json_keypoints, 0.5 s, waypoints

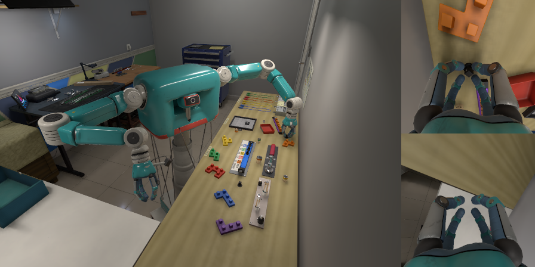R 424 -404 168, 45 -13 -88, 20 -95 24, 22, tips 0 -18 123, 17 0 123, 0 17 123, -18 0 123. L 367 560 22, 0 0 -100, -13 -99 0, 23, tips 0 18 123, 19 0 123, 0 -18 123, -18 0 123. Base. Camera 960 -577 745, -68 51 -52, 61 79 -2
{"right": {"points": [369.8, -388.4, 274.0, 419.6, -384.1, 162.9, 427.9, -423.7, 172.9], "thumb": [0.0, -17.6, 123.0], "index": [17.3, 0.0, 123.1], "middle": [0.0, 17.5, 123.4], "ring": [-18.0, 0.0, 123.4]}, "left": {"points": [366.6, 560.1, 142.4, 364.2, 538.2, 22.5, 369.7, 580.8, 22.4], "thumb": [0.0, 18.2, 123.3], "index": [18.6, 0.0, 123.2], "middle": [0.0, -18.1, 123.1], "ring": [-18.0, 0.0, 123.0]}, "base": [0.0, 0.0, 0.000]}

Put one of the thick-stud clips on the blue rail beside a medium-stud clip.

{"right": {"points": [369.9, -388.5, 273.9, 419.6, -383.8, 162.8, 427.9, -424.0, 172.9], "thumb": [0.0, -17.2, 122.7], "index": [17.4, 0.0, 123.2], "middle": [0.0, 17.4, 123.4], "ring": [-17.9, 0.0, 123.6]}, "left": {"points": [366.3, 559.7, 142.3, 365.3, 549.2, 22.3, 367.8, 569.1, 22.2], "thumb": [0.0, 9.2, 123.4], "index": [10.5, 0.0, 123.3], "middle": [0.0, -10.1, 123.2], "ring": [-10.0, 0.0, 123.2]}}
